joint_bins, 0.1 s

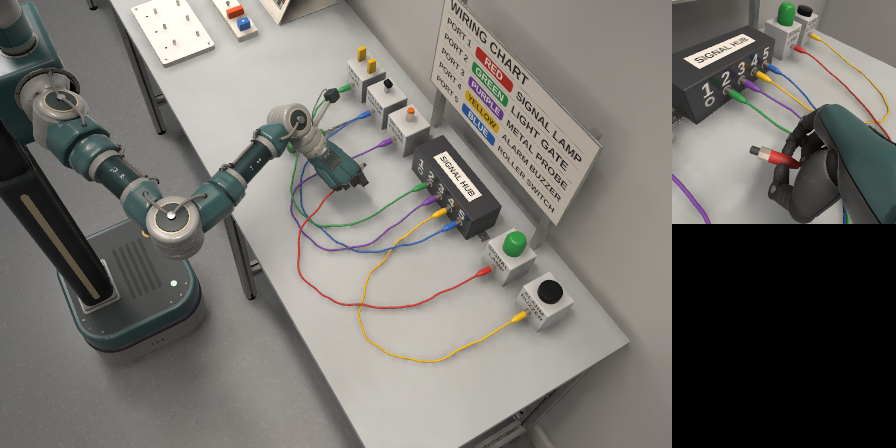R joints 69 74 -69 101 43 -81 112, 579 -448 79, 38 10 -92, 24 -97 -1, 2, tips 18 34 106, 18 58 108, 7 45 63, -10 43 56, -22 42 51. Torso joints 641. Base. Camera 124 -1181 1300, 25 45 -86, 87 -49 0

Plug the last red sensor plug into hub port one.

130 122 129 116 126 123 130 2 128 128 128 128 128 128 128 128 128 128 128 128 128 128 128 128 128 128 128
